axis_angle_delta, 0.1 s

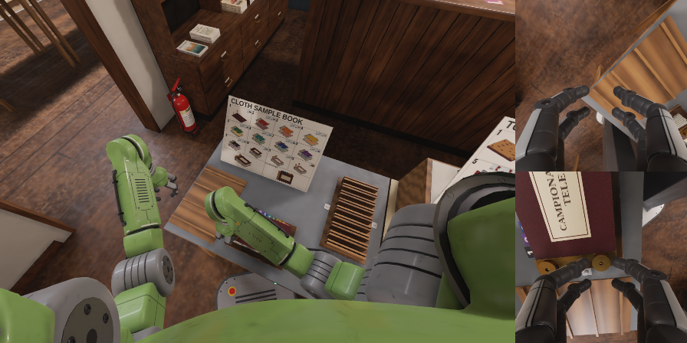R 317 42 874, 0 0 -100, -77 64 0, 31, tips 18 -24 147, 18 24 147, -18 24 147, -18 -24 147. L 473 262 948, 1 0 -100, 15 -99 0, 34, tips 18 25 147, 18 -25 147, -18 -25 147, -18 25 146. Base. Head -10 60. Camera 98 -11 1654, 49 -9 -87, -17 -98 0

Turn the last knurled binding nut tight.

right position: 0.0 0.1 -0.1; rotation: -0.12 0.07 -0.99 0.1; gripper: 2.7; thumb: 0.0 0.3 0.0; index: 0.0 -0.3 0.0; middle: 0.0 -0.3 0.0; ring: 0.0 0.3 0.0
left position: 0.0 0.0 0.0; gripper: 3.4; thumb: 0.0 0.0 0.0; index: 0.0 0.0 0.0; middle: 0.0 0.0 0.0; ring: 0.0 0.0 0.0
base: 0.0 0.0 0.0
